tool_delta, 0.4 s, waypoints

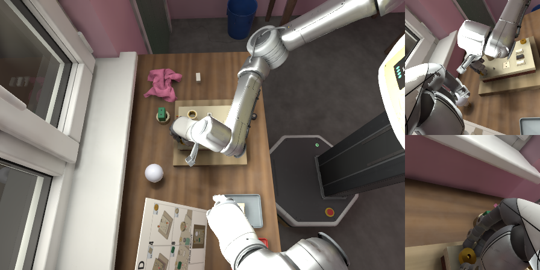R -86 786 295, 0 100 1, -77 -1 64, 17, tips 16 34 133, 26 69 135, 6 67 134, -11 43 66. L 47 583 21, 0 100 0, 51 -1 -86, 73, tips 9 10 133, 16 -111 135, 7 -47 80, -11 -43 71. Base. Camera 871, -3 93 37, 100 3 0

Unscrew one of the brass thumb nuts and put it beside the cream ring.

R500500499500500494485t500509498i499494499m500497499r500501496 L500500500500500500499t500499500i500498500m500500500r500500500 B500500500
